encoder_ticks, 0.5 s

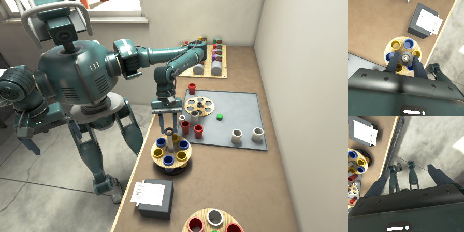R joints 122 36 -94 103 -61 98 -111, 398 -124 333, 0 0 -100, 0 -100 0, 110. L joints 91 69 -80 128 83 -77 -145, 424 228 216, 38 -19 -91, -43 -90 0, 37. Torso joints 357. Base. Camera 905 37 777, -66 30 -69, 46 88 -6
3439,2452,973,3224,1352,3161,783,110,3082,2838,1141,3510,2996,1167,393,37,357,0,0,2048

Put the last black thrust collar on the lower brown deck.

3438,2452,973,3224,1352,3161,783,110,3058,2843,1128,3518,2966,1191,399,26,357,0,0,2048
